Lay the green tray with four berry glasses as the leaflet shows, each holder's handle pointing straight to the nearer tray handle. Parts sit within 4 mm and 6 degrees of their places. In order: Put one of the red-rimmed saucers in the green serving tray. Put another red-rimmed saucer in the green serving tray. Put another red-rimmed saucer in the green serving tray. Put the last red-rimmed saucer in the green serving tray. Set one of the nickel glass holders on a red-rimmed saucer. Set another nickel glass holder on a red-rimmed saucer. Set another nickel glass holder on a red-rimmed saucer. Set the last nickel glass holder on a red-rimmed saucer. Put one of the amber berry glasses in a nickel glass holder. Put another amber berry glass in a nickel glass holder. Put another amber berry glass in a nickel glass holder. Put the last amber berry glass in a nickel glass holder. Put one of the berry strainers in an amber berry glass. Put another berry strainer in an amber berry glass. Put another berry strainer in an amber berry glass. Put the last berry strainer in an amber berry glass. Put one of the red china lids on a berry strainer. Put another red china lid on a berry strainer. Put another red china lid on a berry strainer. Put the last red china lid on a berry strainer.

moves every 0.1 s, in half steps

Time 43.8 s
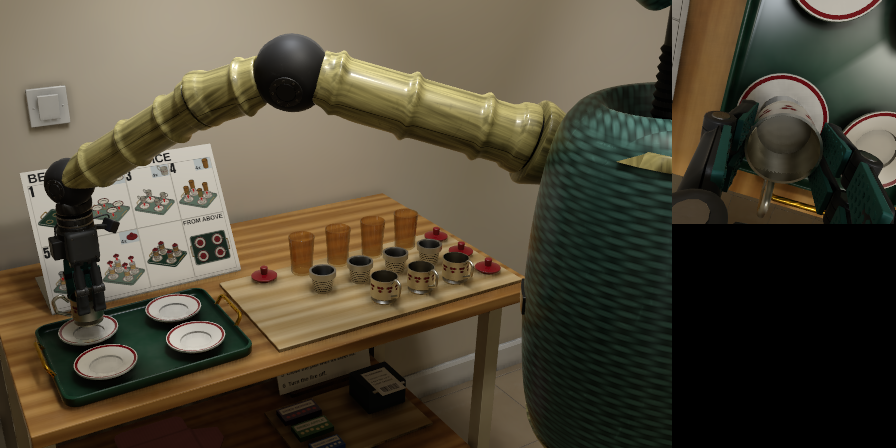C523 R380677579500600500553500415057e481562546

hold
R498512499
R494524500
R496528499
R498524501
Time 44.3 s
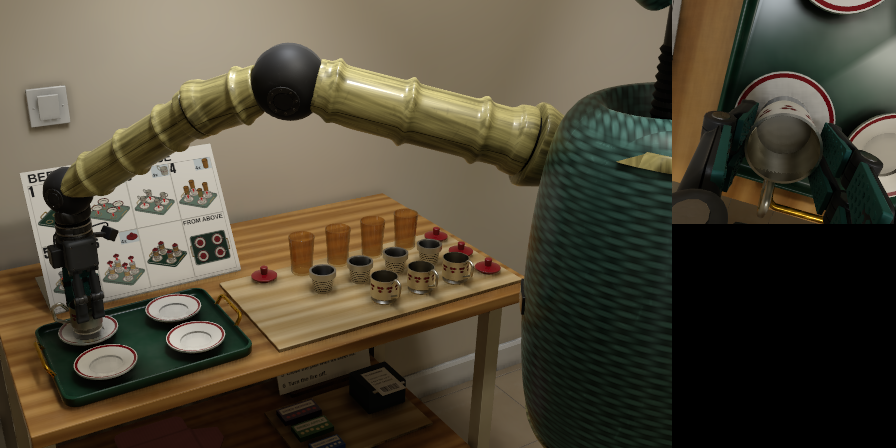C523 R379682579501600500553500415057e479566546

R502518499
R502512499
R500506500
hold
hold
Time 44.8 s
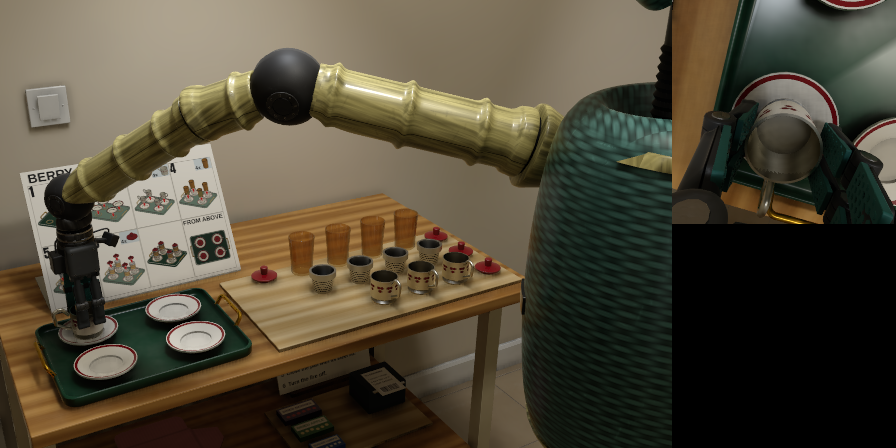C523 R379684579500600500553500415057e479568547

R502502499500500500519
hold
hold
hold
R500496500
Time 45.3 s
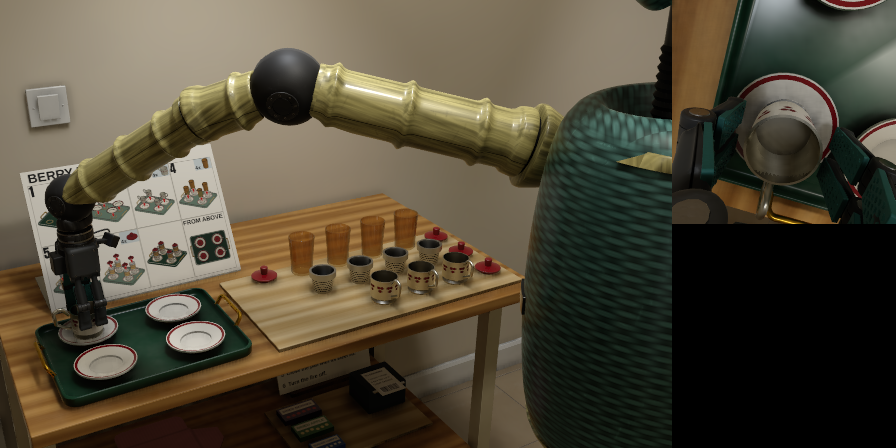C523 R379684579500600500553500415076e479568547

R502486499
R507472502500498500500
R523454506500492500500
R543444511500486500500
R568448518500478500500
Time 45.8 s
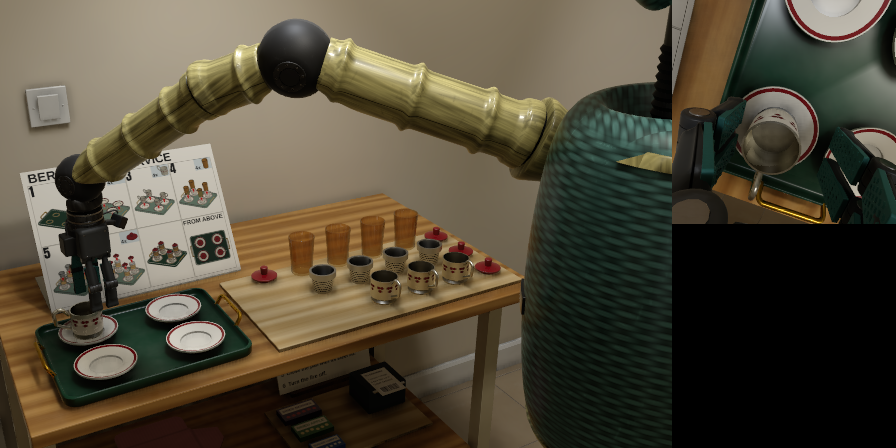C523 R386674581500600500560500420076e482557546

R586462524500472500500
R596476529500468500500
R600486530499466498500
R599494528499466498500e544430539
R599498528499466498500e544436546
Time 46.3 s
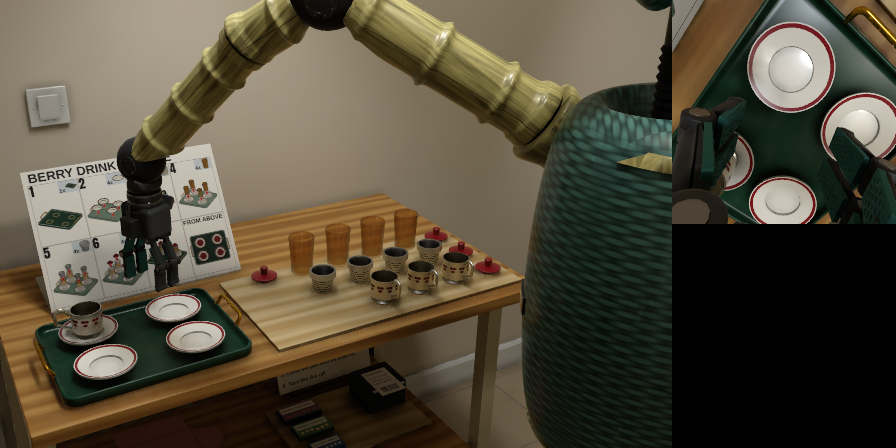C523 R412670589499600500582501442076e494533552

R602500529499466498500e544442546
R600500530501468498500e544448546
R600500530501468498500e547452547
R599500528499468498500
R602500529499466498500
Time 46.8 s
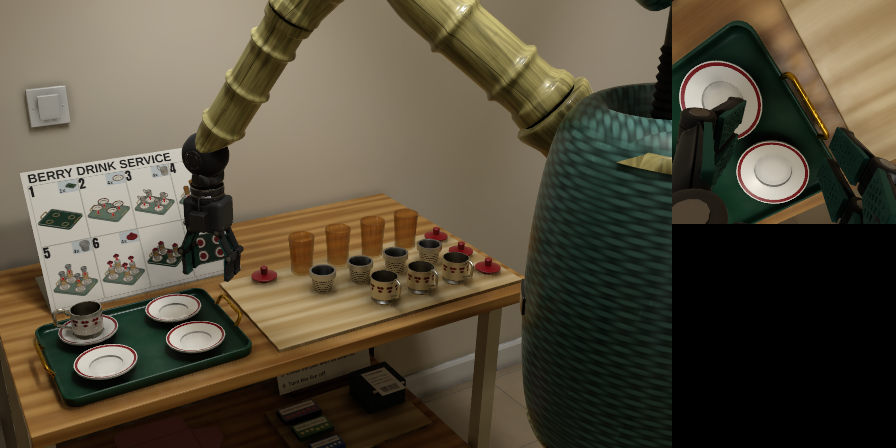C523 R440670598499600500596501471076e507518566

R602500529499466498500
R600500530499466498500
R600500530501468498500
R599500528501468498500
R599500528500468500500
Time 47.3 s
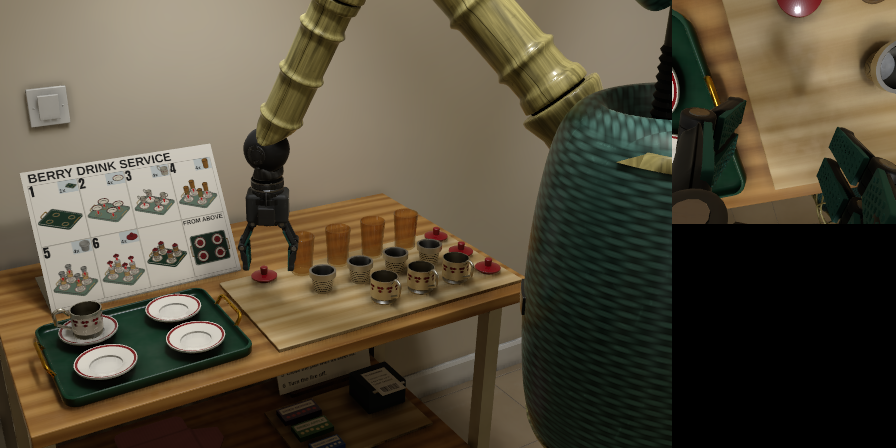C523 R467670606500600500600500503076e522508580

R600500530500468500500
R602502529501466498500e558478552
R600500530501466498500e560480550
R597500529499468498500e559482546
R599500528499468498500e560484541
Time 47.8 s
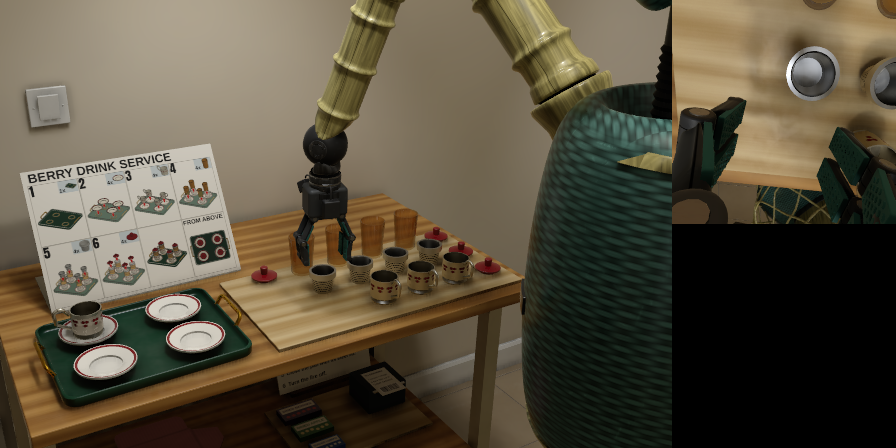C523 R495670614499600499594501534076e539502595

R601500527501466498500e561484539
R599500528502468499500
R600500530502468499500
R600504530501466498500
R600506530501466498500
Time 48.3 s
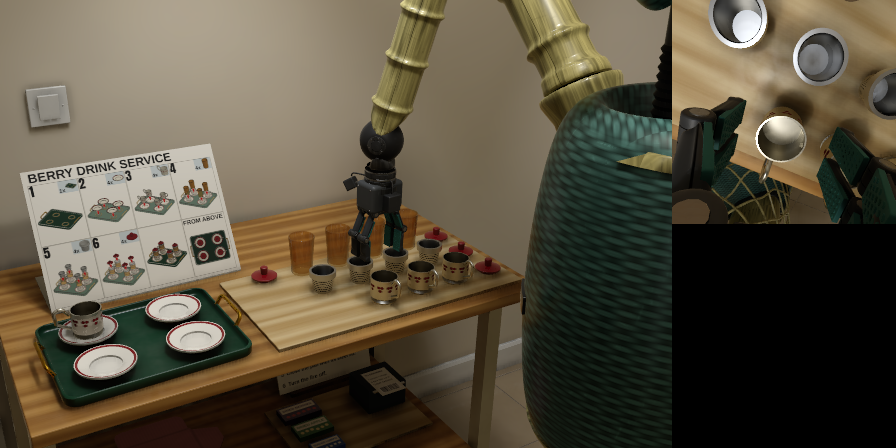C523 R522670623499600500578501562076e557499607

R597512529501468498500
R591518526501472498500
R568520520501482498500
R547520514501490498500
R523512508502496499500
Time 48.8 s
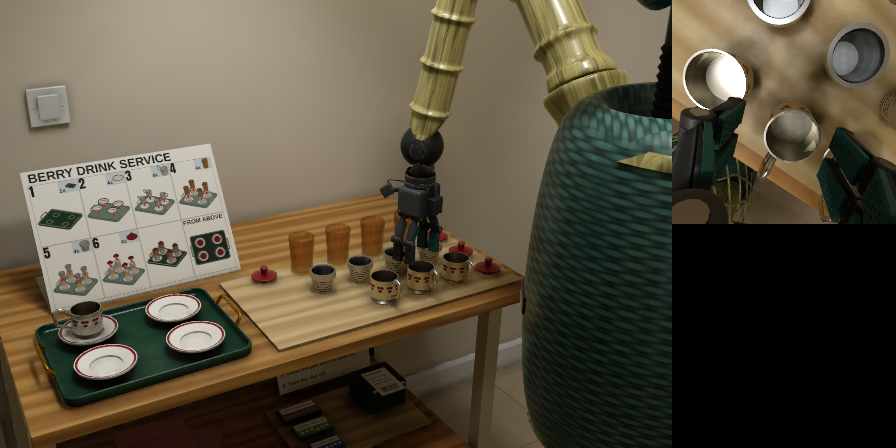C523 R541675628500600500565500576076e567500615

R507504502
hold
hold
hold
R507510502
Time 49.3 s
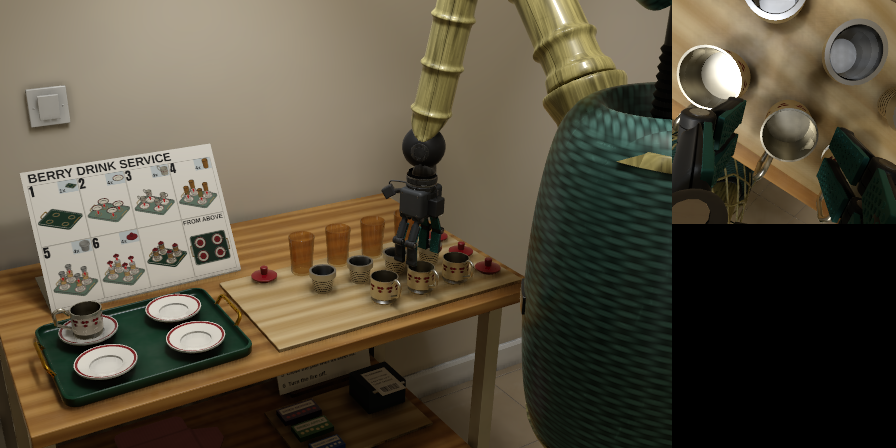C523 R542676629500600500565500576076e567501615

R513520503
R511526503
R507528502
R502530499
R501530498
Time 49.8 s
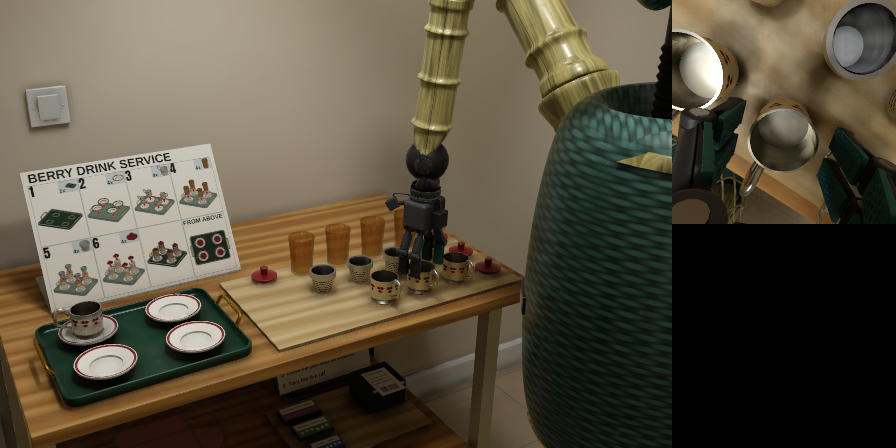C523 R544683629500600500565500576076e560506618

R500522500
R500512500
hold
hold
R499498498500500500475
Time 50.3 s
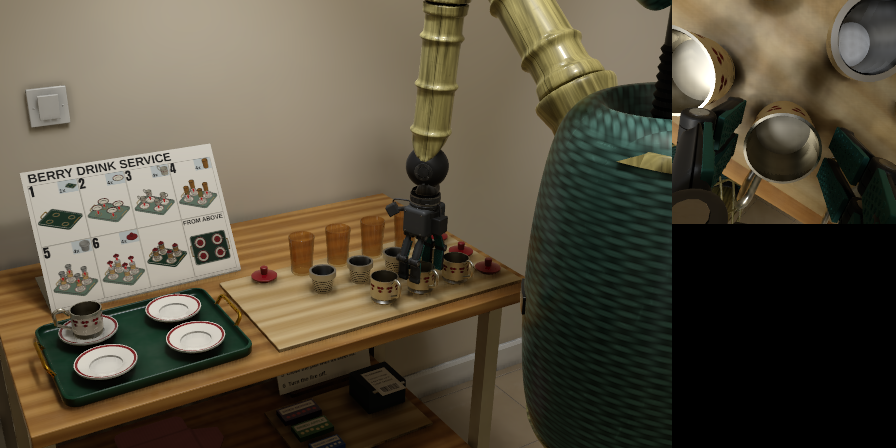C523 R544686629500600500565500576076e556509619

hold
R500500500
hold
hold
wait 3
R500488500
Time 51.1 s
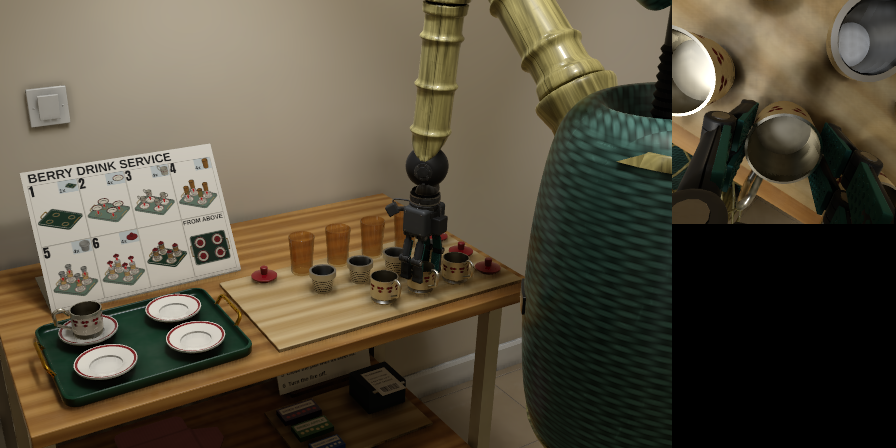C523 R544686629500600500565500576057e556509619

R499470498
R497444497
R490424493500504500500
R468420482500510500500e563446459
R443428468499518498500
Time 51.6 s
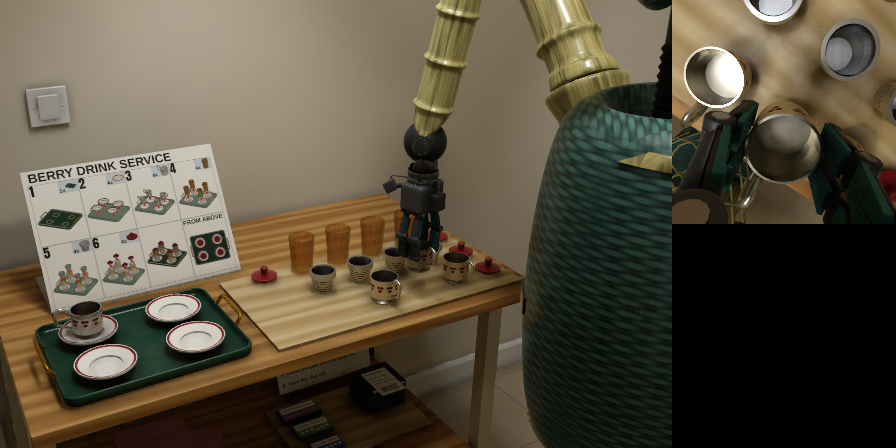C523 R541671627499600500568500573057e570497612

R420448460499524498500
R408468453498526501500
R403484451498528501500
R403496451498530501500
R400502449499530502500
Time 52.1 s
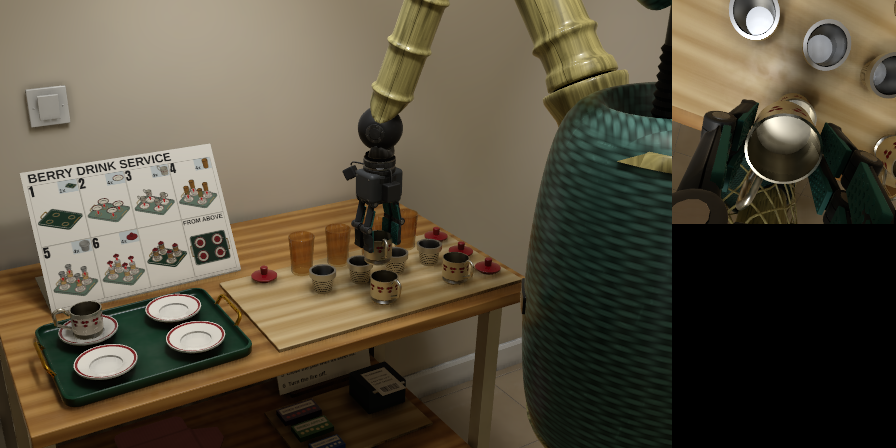C523 R517662615501600500584499554057e558493597

R400504447499530502500
R402504449499530502500
R403506451501530502500e434518456
R400506449501530502500e435520454
R400506449499530502500e436520452
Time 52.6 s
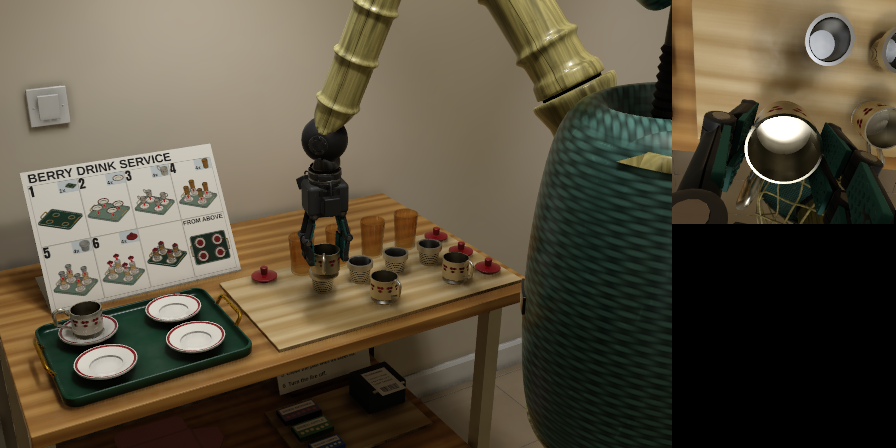C523 R490664601501600501596499528057e538497583

R400504449498530501500e438522449
R402504449498530501500e439526447
R403506451499530502500e442528444
R401506451501530502500e444530443
R403506451501530502500e446532442
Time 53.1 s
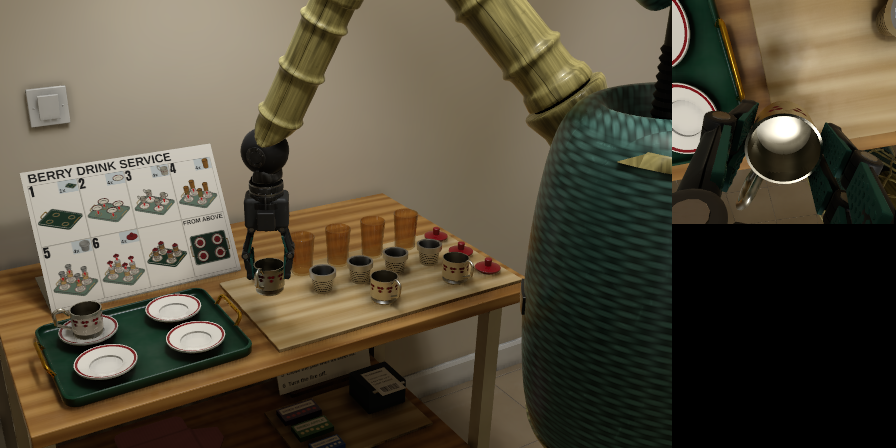C523 R463665587501600500600499500057e522504567

R401504451499530502500
R400504449499530502500
R403504451501530502500
R402506449501530502500
R400504449501530502500
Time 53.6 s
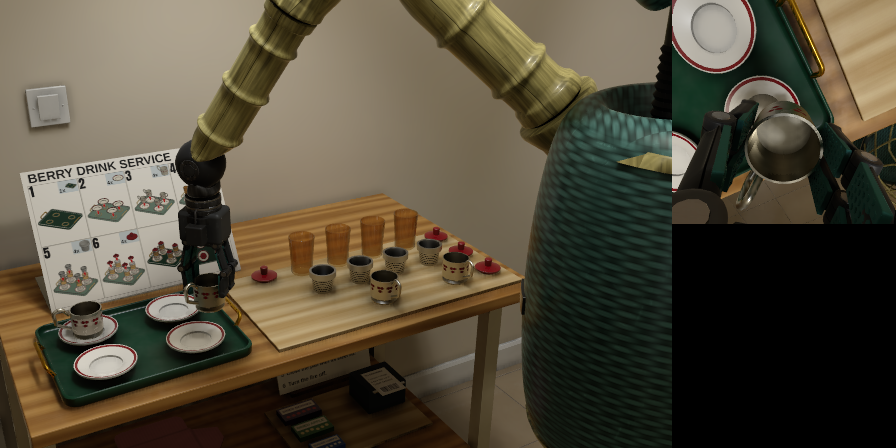C523 R436666573501600500596500471057e508515549

R403506453500530500500
R403506453499530502500
R403510451499528502500
R403514451501528502500e458564462
R410524453501528502500e459564487
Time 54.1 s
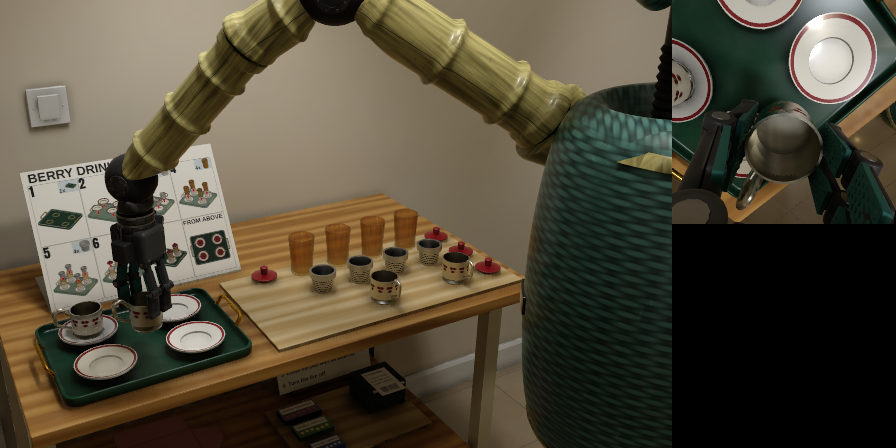C523 R410669559501600500584499446057e495531534

R418530459501524502500e461566494
R440532473501514502500e469558492
R462532482e477544494
R483518492e489522499
R496504499e498504501
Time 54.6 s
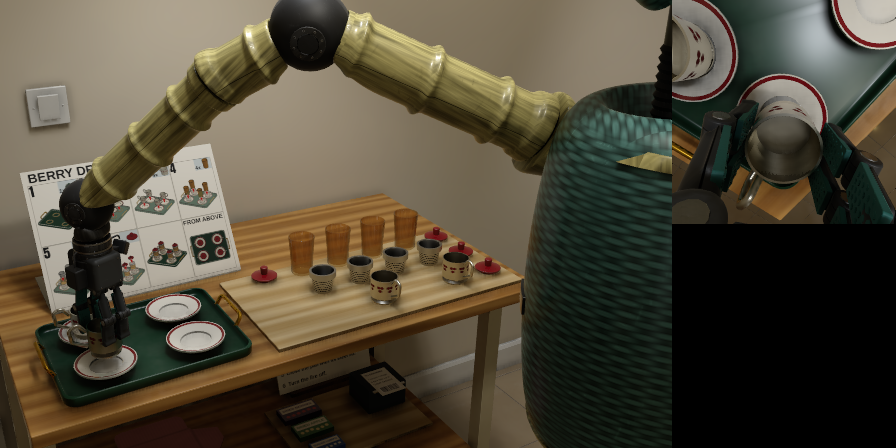C523 R395677552501600500577500436057e488544533

R502500501e501498502
Re501498502
hold
hold
R498510499
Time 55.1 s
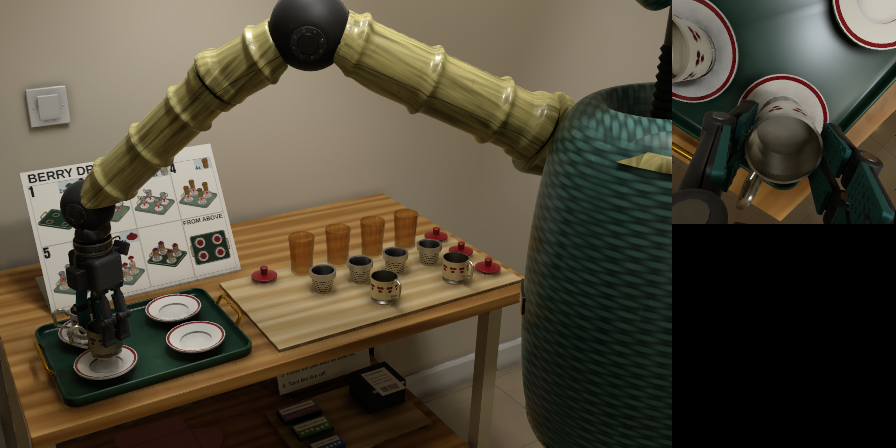C523 R395677552500600500577500436057e488544533

R495522497
R497528497
R498524499
R500518500
R502514499
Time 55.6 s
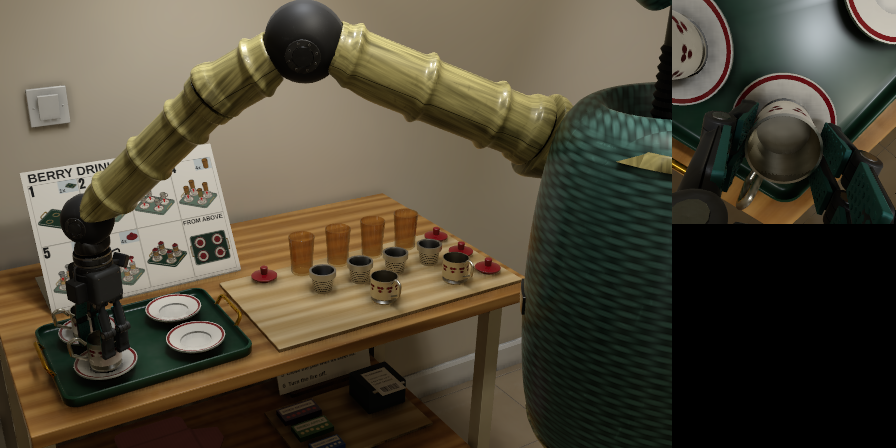C523 R395683552500600500577500436057e486549533

hold
hold
R502502499500500500519
hold
R500502500
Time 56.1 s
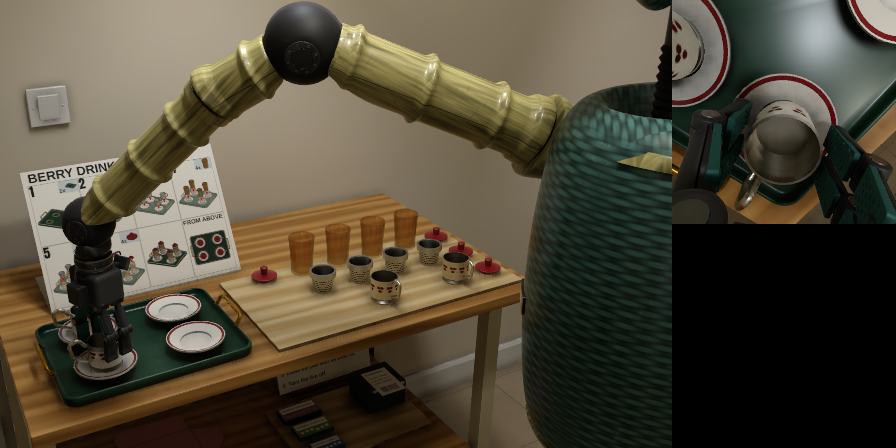C523 R395684552500600500577500436075e486549533

hold
R500496500
R500486500
R502472499
R509460502500498500500
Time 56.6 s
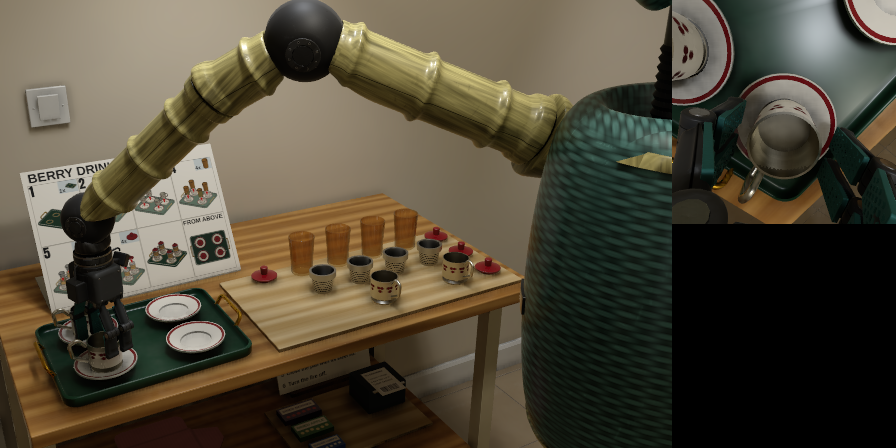C523 R395681552500600500577500436076e486547533

R519454509500496500500
R546456524500492500500
R571464536500488500500
R587476544500484500500
R594488546499484498500
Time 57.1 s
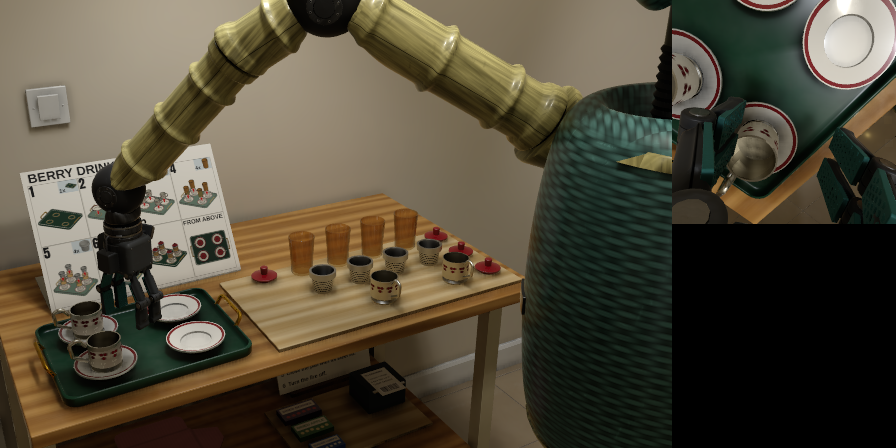C523 R409671559499600500583501444076e495531537

R595496548499484498500
R593498549499484498500
R595498548499484498500
R595496548499482498500
R594496546499482498500
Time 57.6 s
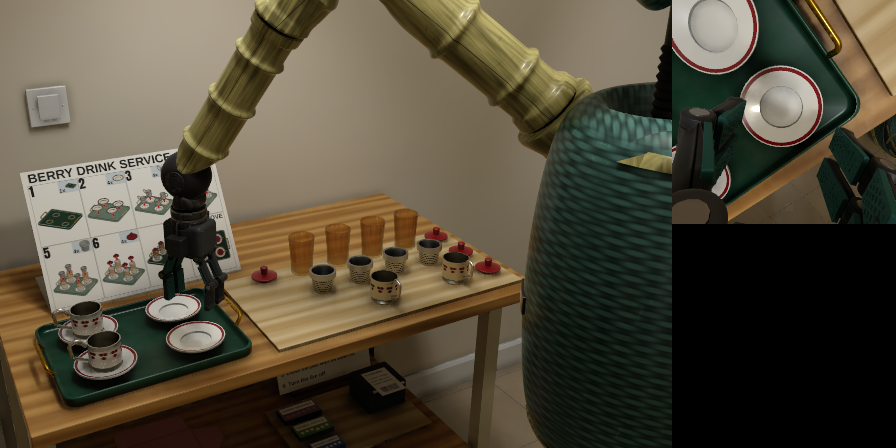C523 R435670572499600500591500458076e505517550

R597496547502484499500
R597496547502484499500e545464556
R594496546499484498503e544468560
R595498550499484498503e545470556
R593498549501484498500e544472552
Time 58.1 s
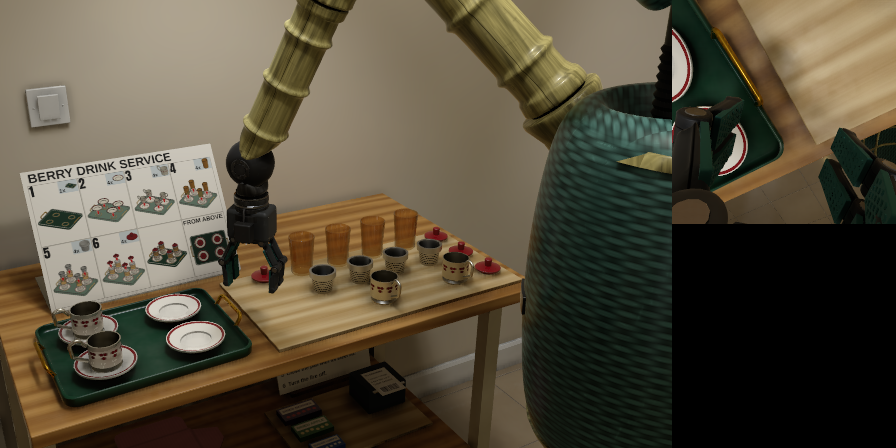C523 R461670586499600500596501472079e518507566

R594496546501484498500e546474551
R594496546499484498500e548476551
R592496547500484500500e549478548
R595496548502484499500e551480548
R595496548501484498500e553482547
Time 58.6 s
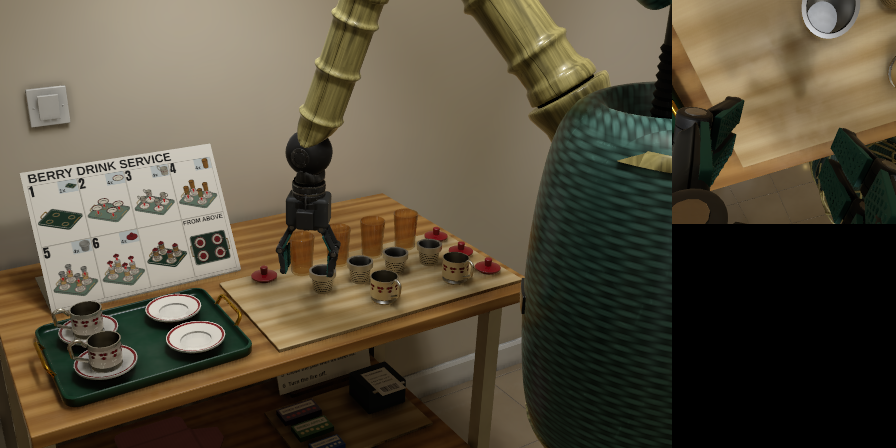C523 R487669599499600500599501488079e532500581

R595498548501484498500
R595502548501484498500
R592506547499484498500
R590516545499484498500
R583526543502486499500
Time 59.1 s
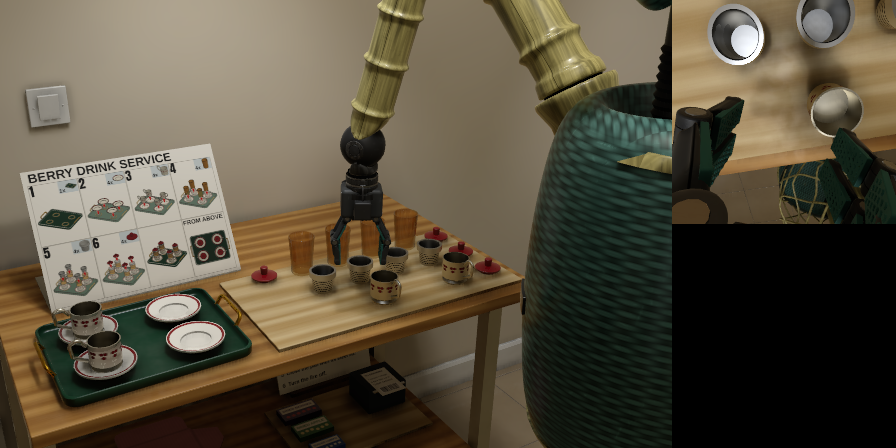C523 R513670612500600499600500504079e547498596

R561528531502492499500
R536524519
R515514510
hold
R499500498
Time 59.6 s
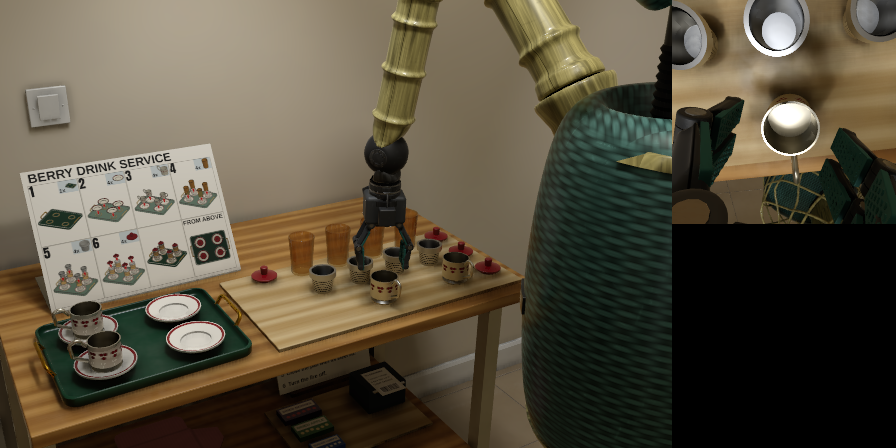C523 R522675618500600499600501508079e548501603

hold
hold
R500500500
R504510501
R509530504
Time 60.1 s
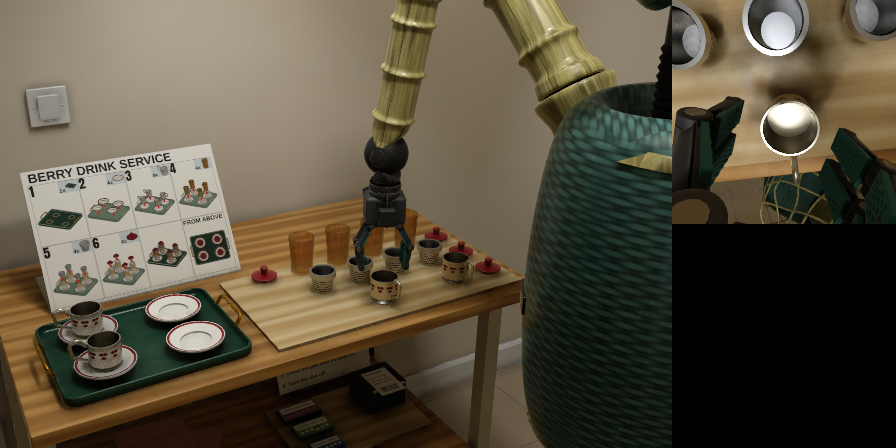C523 R522676617500600500600500507079e547501603

R509542504
R505544503
R502532499
R501518498
R499508498
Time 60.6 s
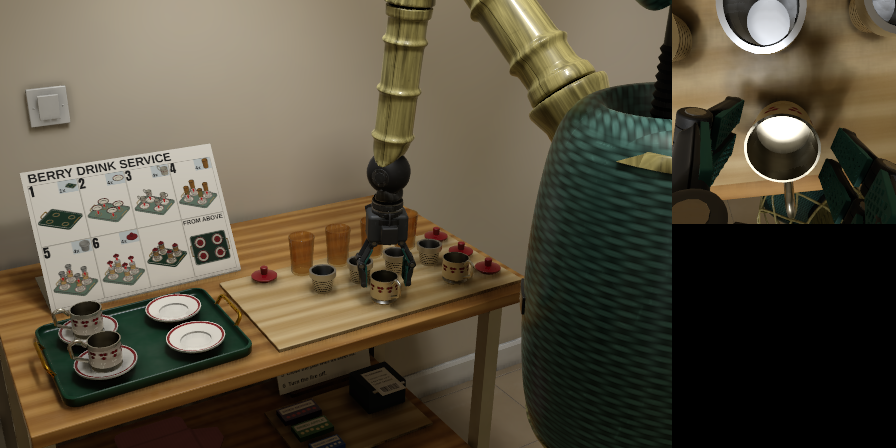C523 R524686618500600500600500507079e541509607

hold
hold
R499498498500500500472
R501498498
hold
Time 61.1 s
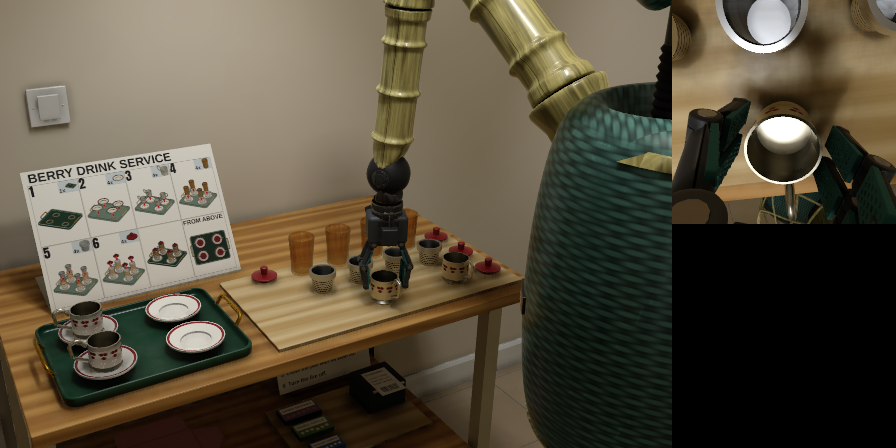C523 R523686618500600500600500507069e540509607

R500500500
hold
hold
R498488499500498500500
R493472498500496500500
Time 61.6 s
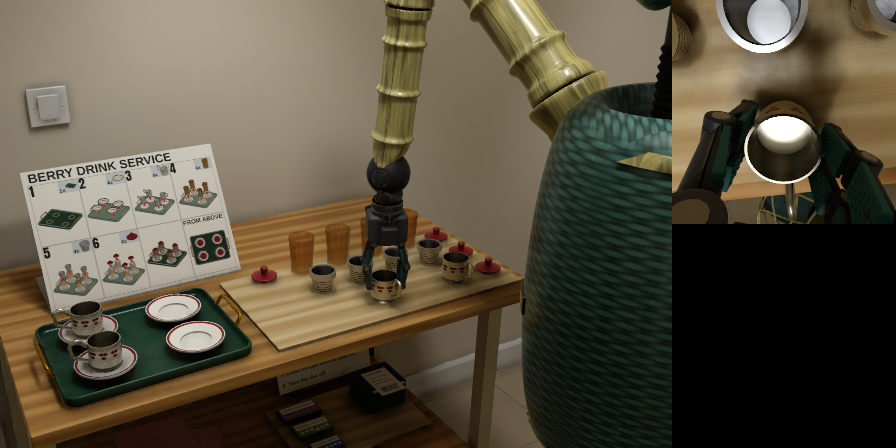C523 R523685618500600499600500508057e541509607

R478454496502490499500
R459442493502482499500
R438448488500472500500
R424462488500466500500e512486490
R418476490500464500500e499500498
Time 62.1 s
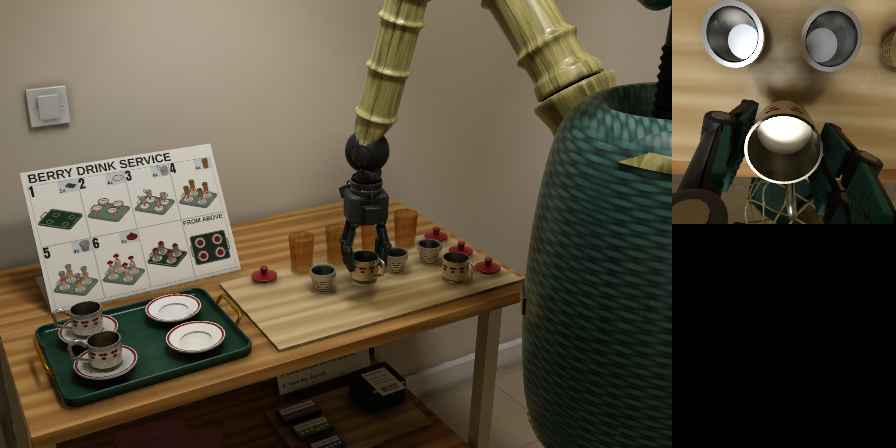C523 R513674616500600500597500525057e545501600

R418484488500464500500
R419488486498466501500
R419492486499466502500
R420496487501464502500
R420498487501464502500
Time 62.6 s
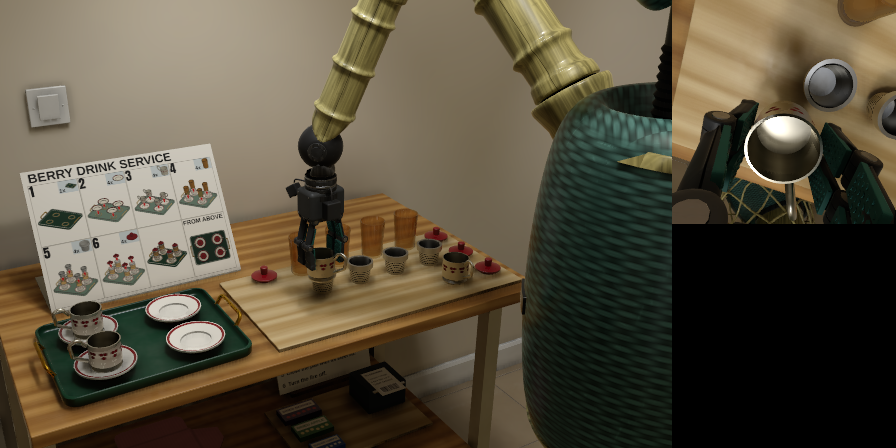C523 R488670612500600500581500559057e541505601

R419498486501464502500
R419496486501464502500
R420496487500464500500e479530522
R420498487500464500500
R420498487499464502500
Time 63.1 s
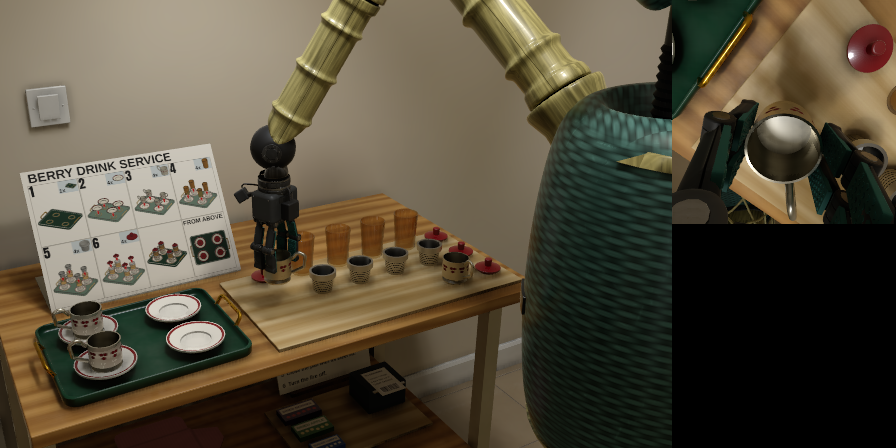C523 R466670609501600500556499583057e533513605

R420496487501464502500
R421496487501464502500
R421498485500464500500
R420498487500466500500
R420500487501466502500e468544513
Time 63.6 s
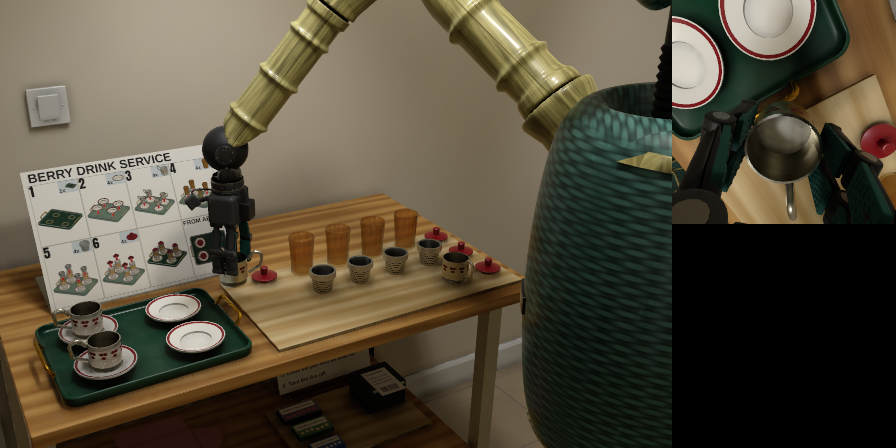C523 R444669605501600500525500597057e525523608

R421504487501464502500
R421508487501464502500
R420514487501466502500
R423522486501470502500
R441528490501480502500
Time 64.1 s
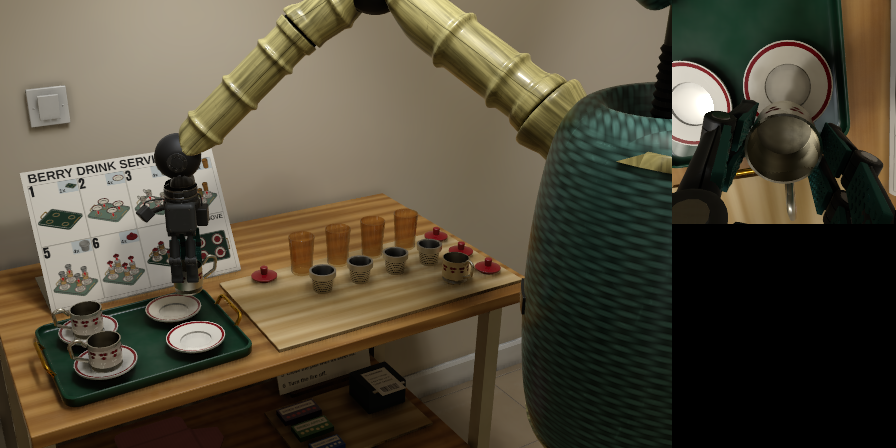C523 R422673602501600500493500600057e514537609

R463526494
R482514497
R495504497
hold
hold
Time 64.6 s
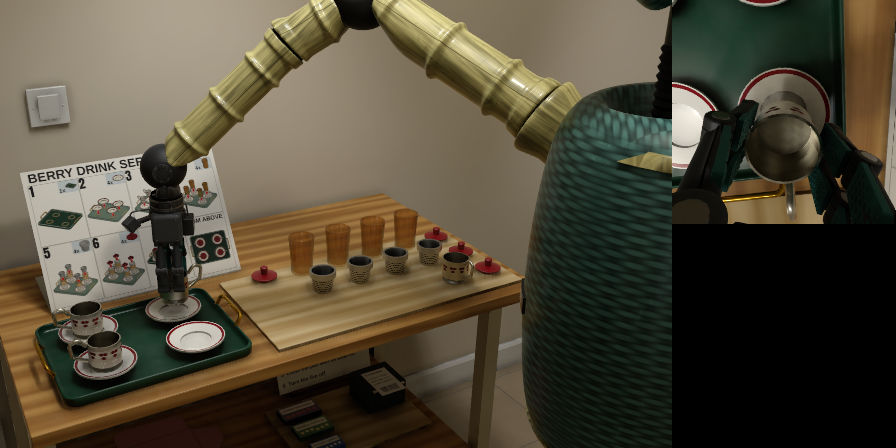C523 R417677601500600500490500599057e509542607

R498508499
R493520498500498500500
R493526498
R498526499500498500500
R501520498
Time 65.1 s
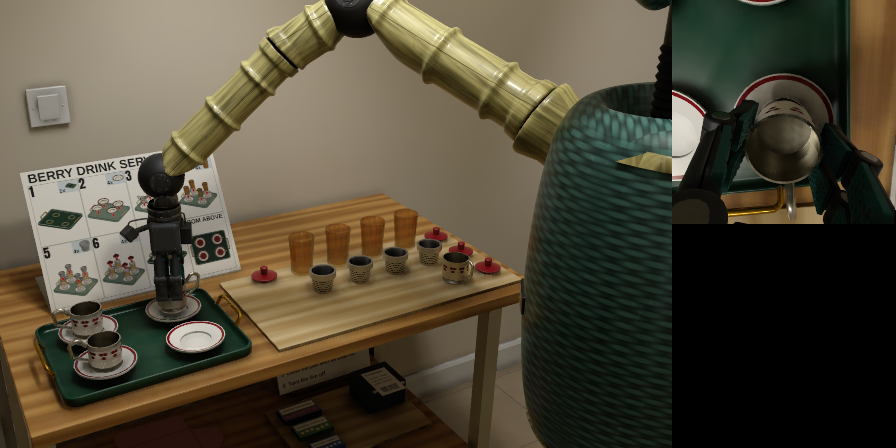C523 R415682600500600500488500599057e507546607

R501514498
R500506500e500508506
R500502500
hold
hold
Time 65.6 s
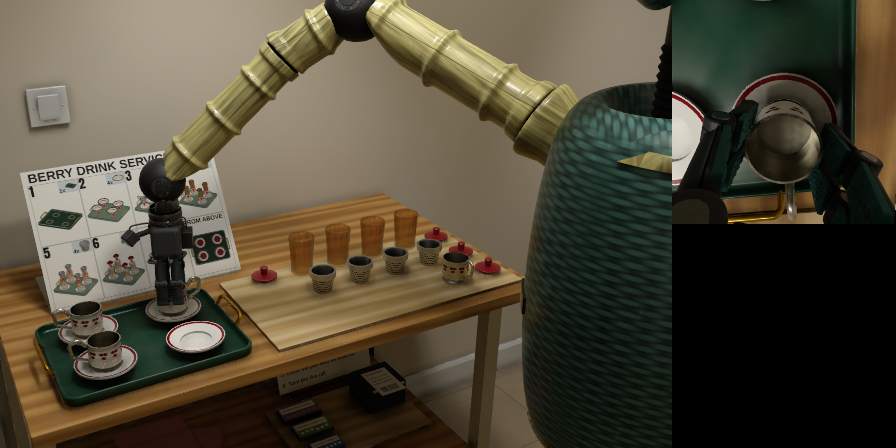C523 R416684600500600500488500599057e507547608

R500500500
hold
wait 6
R500500500500500500519
hold
hold
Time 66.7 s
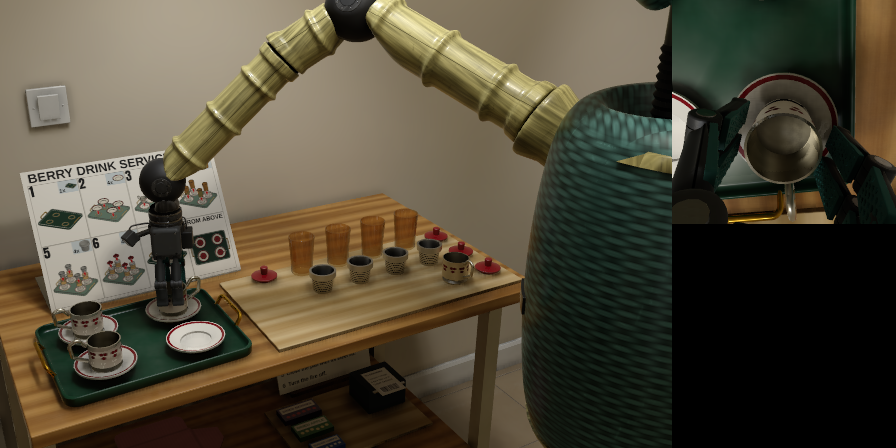C523 R416684601500600500488500599076e507547608

hold
R501496498
R502486499
R507472502500502500500
R524456506500504500500
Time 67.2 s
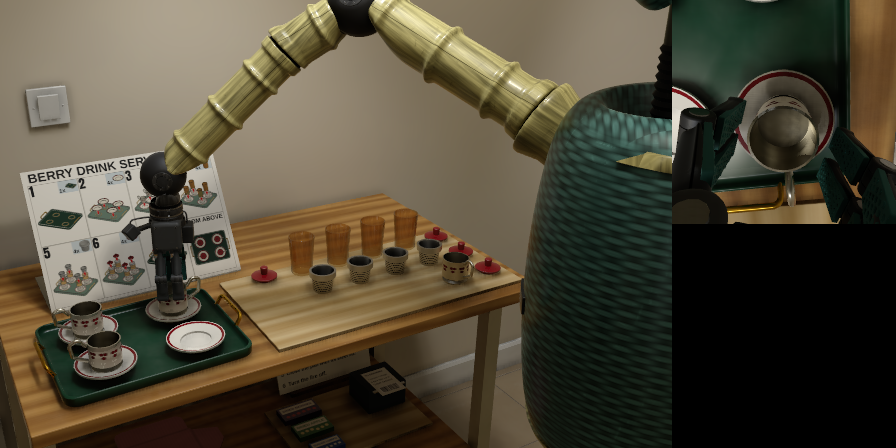C523 R416681601500600500489500599076e508545608

R546448510500506500500
R573450517500510500500
R591462522500514500500
R601476525499516498500e567444525
R605488526499516498500e566452527
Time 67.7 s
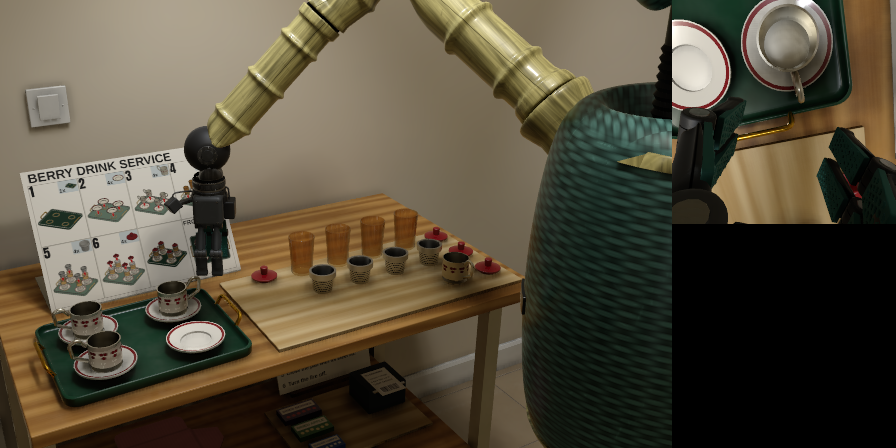C523 R439670607499600500501500600076e524529613

R606496528499516498500e562456520
R606498528499516498500e559460517
R607500526501516498500e558462515
R605500526501516498500e557464511
R607502526499516498500e557466509
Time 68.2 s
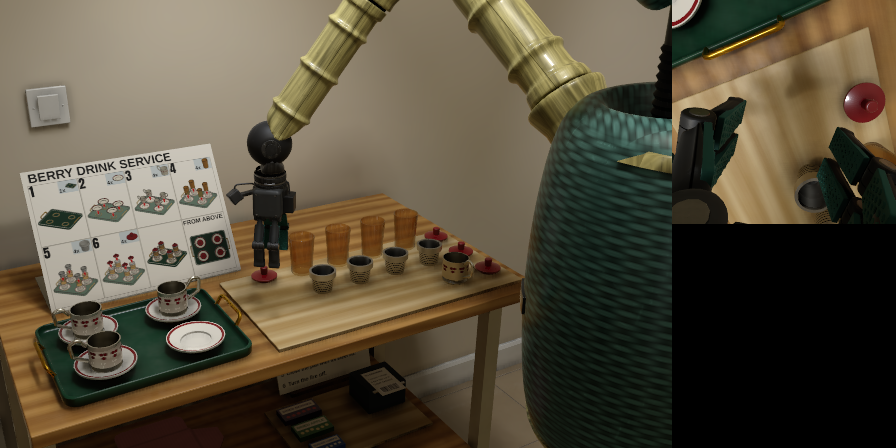C523 R468669615499600500516500599076e541517617

R605500526499514498500
R605500526499516498500
R605500526499516498503
R605500526501516498503
R605500526501516498500e555474503
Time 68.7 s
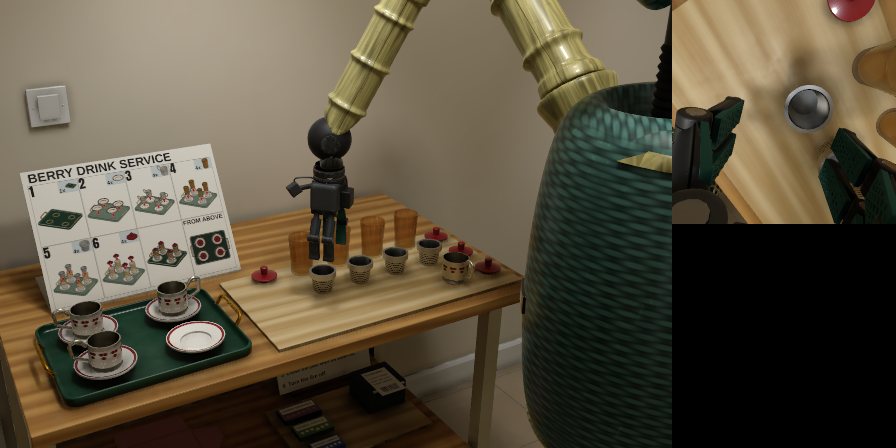C523 R497669622499600500531500595079e556508618

R605500526499516498500e558478506
R606502528499516498500e555478503
R603500527501516498500e551480498
R605500526501516498500e553480497
R605500526501514498500
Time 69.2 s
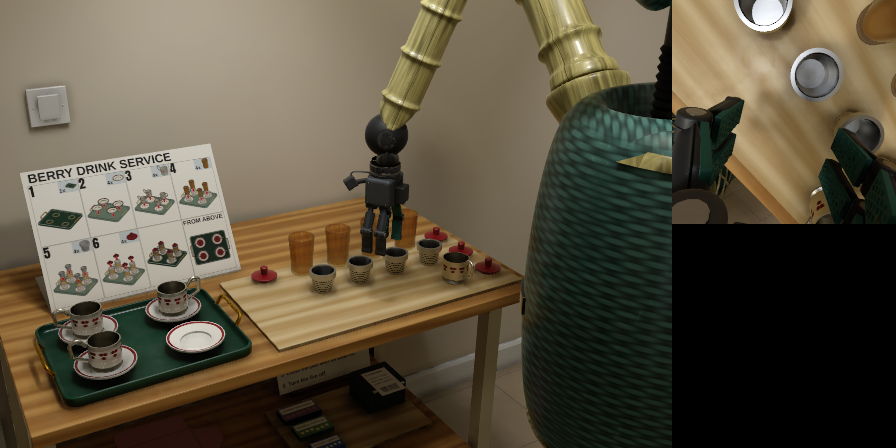C523 R526669630499600500545501590079e573502620

R606500528499516498500
R606504528499516498500
R603508527501516498500
R599512526502514499500
R590518524501512498500
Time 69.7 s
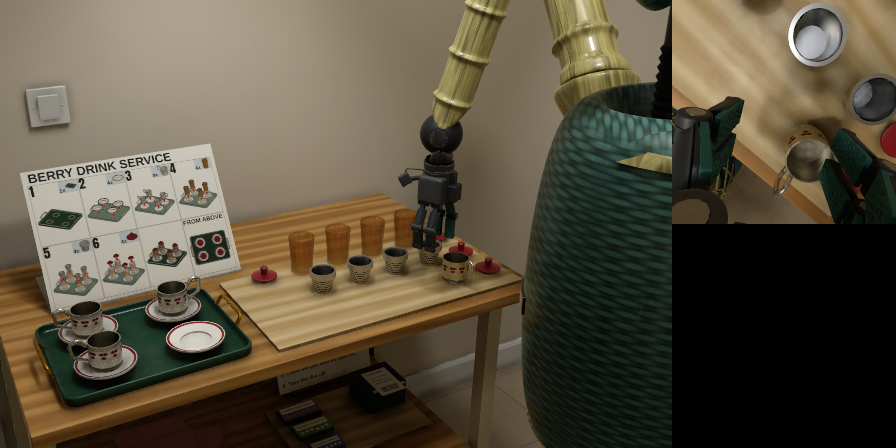C523 R553672637499600499557501582079e588500621

R572522519501510498500e515508515
R546520514e501510512
R521512507
R506502500
hold
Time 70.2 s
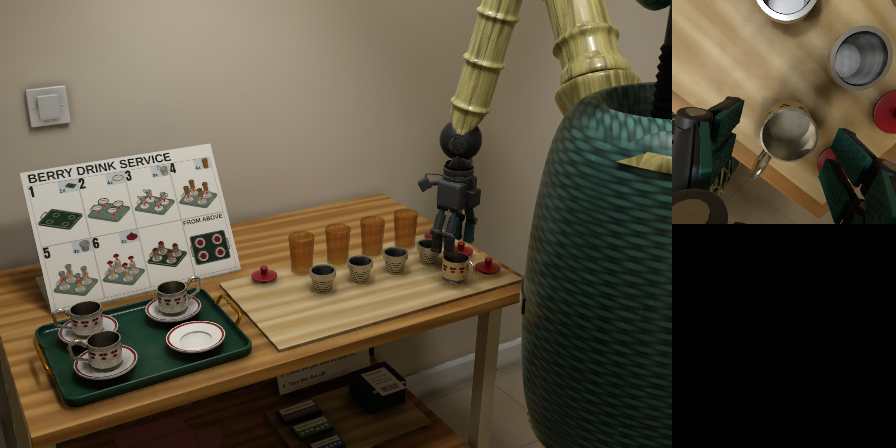C523 R562675640500600500559500580079e590501624

hold
R504512501
R509522502
R509530504
R509532504
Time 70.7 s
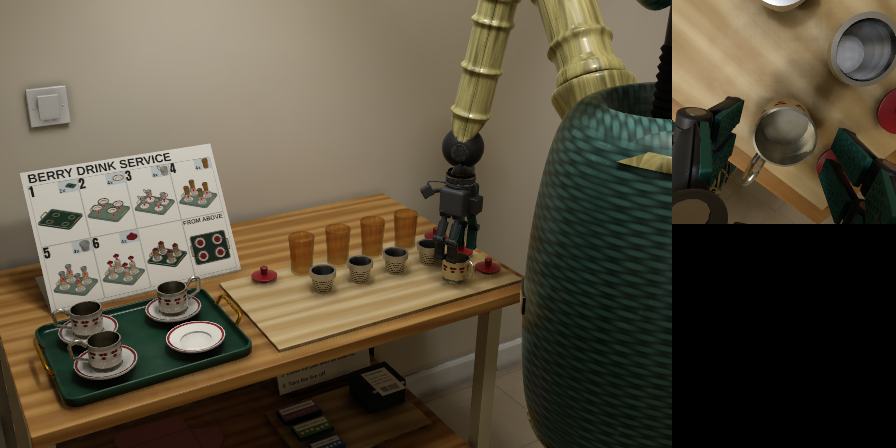C523 R564680640500600500559500580079e585504626

R506530500
R502524499
R499518498
R499512498
hold
